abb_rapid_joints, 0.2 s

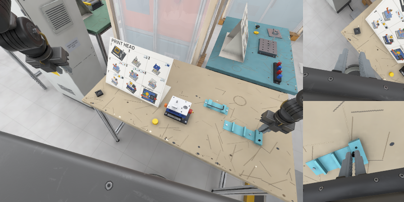R joints 81 49 -113 74 -60 2 -41, 530 -468 917, 0 0 -100, -37 -93 0, 8. L joints 139 68 -132 133 -79 -7 -8, 437 463 1195, 36 15 -92, 39 -92 0, 27. Torso joints 889. Base. Head 14 55. Camera 120 17 1574, 55 14 -82, 25 -97 0
T_ROB_R: MoveAbsJ [80.6,48.9,-112.6,74.3,-59.8,1.7,-40.8], vmax, fine, tool0;
T_ROB_R: g_MoveTo 7.6;
T_ROB_L: MoveAbsJ [139.2,68.1,-132.2,132.6,-79.1,-7.5,-7.6], vmax, fine, tool0;
T_ROB_L: g_MoveTo 26.7;
Set_torso [889.2];
Set_base [0.0,0.0,0.0];
Set_head [14.4,55.1];

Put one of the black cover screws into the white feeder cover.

T_ROB_R: MoveAbsJ [83.1,47.1,-113.8,80.8,-60.8,-0.2,-48.9], vmax, fine, tool0;
T_ROB_R: g_MoveTo 0.0;
T_ROB_L: MoveAbsJ [139.2,68.2,-132.2,132.5,-79.1,-7.5,-7.7], vmax, fine, tool0;
